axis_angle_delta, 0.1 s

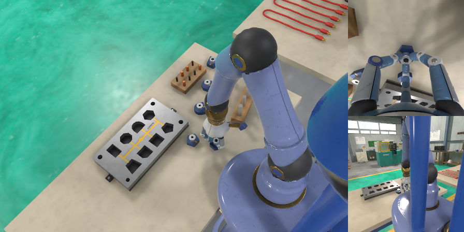R 329 -46 888, -1 0 -100, 0 100 0, 19, tips 0 -17 146, 15 9 146, -16 8 146. Base. Camera -5 428 1965, 41 -36 -84, -76 -64 -10

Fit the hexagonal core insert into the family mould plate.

position: 1.0 0.2 1.9; rotation: 0.00 0.00 -1.00 3.0; gripper: 0.4; thumb: 0.0 2.3 -1.3; index: -2.8 -1.7 -2.1; middle: 2.9 -1.6 -2.1
